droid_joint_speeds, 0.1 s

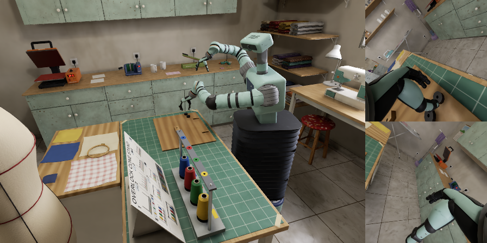R joints 140 116 -107 128 -130 104 -150, 400 -400 1141, 0 0 -100, 91 -42 0, 81, tips 13 -10 103, 18 89 104, 3 90 105. L joints 88 5 -67 69 71 -106 117, 539 -135 920, 0 0 -100, -100 -7 -1, 38, tips 13 -14 104, 20 -64 105, 5 -65 105. Torso joints 229. Base. Camera 488 1316 1607, 5 -88 -48, -100 -3 -4

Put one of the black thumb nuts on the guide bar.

[0.00, 0.00, 0.00, 0.00, 0.00, 0.00, 0.00, 0.00, 0.000, 0.000, 0.000, 0.000, 0.000, 0.000, 0.000, 0.000, 0.000, -0.01, 0.03, 0.00, 0.04, 0.01, -0.01, 0.01, 0.52, 0.000, 0.000, 0.000, 0.000, 0.000, 0.000, 0.000, 0.000, 0.000, 0.000, 0.000, 0.000, 0.00]
